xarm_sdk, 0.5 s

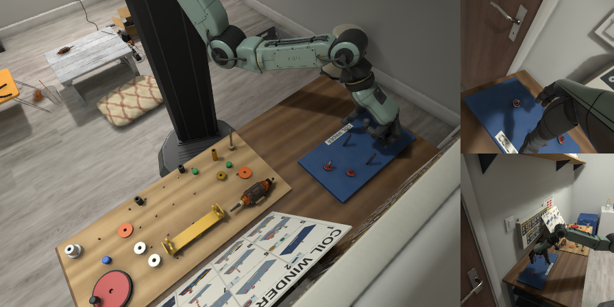R 544 500 76, 1 1 -100, 78 62 1, 99, tips 20 -4 149, 30 113 151, 8 115 150, -13 49 79. Base. Camera 902 35 673, -54 9 -84, 23 97 -5
arm.set_servo_cartesian([544.2, 500.0, 76.0, 179.3, -0.4, 128.6])
arm.set_gripper_position(730)
arm.move_thumb(19.9, -4.1, 149.0)
arm.move_index(30.2, 112.7, 150.5)
arm.move_middle(7.7, 115.2, 149.9)
arm.move_ring(-13.4, 48.7, 79.2)
base.move(0.0, 0.0, 0.0)

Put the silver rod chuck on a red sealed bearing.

arm.set_servo_cartesian([547.3, 372.7, 82.4, 180.0, -0.1, 124.7])
arm.set_gripper_position(491)
arm.move_thumb(19.6, 10.3, 148.8)
arm.move_index(30.7, 92.8, 149.6)
arm.move_middle(8.7, 94.5, 149.9)
arm.move_ring(-13.4, 48.8, 79.4)
base.move(0.1, 0.0, 0.0)
